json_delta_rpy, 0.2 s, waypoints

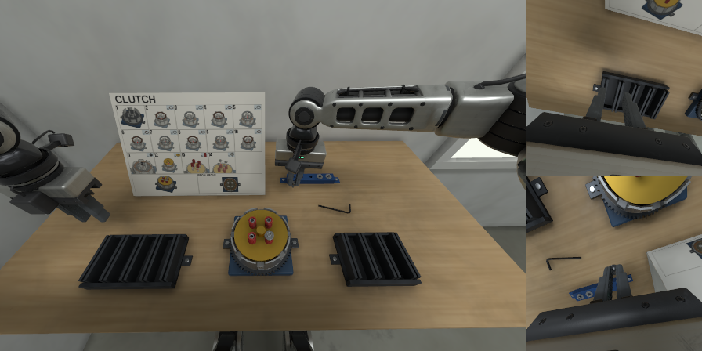R 441 -85 945, 0 -1 -100, 11 99 0, 8. L 310 360 982, 0 0 -100, 0 -100 0, 30. Base. Head 0 47. Camera 120 0 1310, 68 0 -73, 0 -100 0

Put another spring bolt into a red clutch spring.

{"right": {"position": {"x": -40.0, "y": 29.9, "z": 10.0}, "rotation": {"roll": 0.0, "pitch": 0.0, "yaw": 26.5}, "grip": 0.00}, "left": {"position": {"x": 0.1, "y": -0.1, "z": 0.0}, "rotation": {"roll": -0.2, "pitch": -0.3, "yaw": 0.3}}, "base": {"forward": -0.3, "left": 0.0, "turn_left": 0.0}, "head": {"pan": 0.3, "tilt": -0.2}}
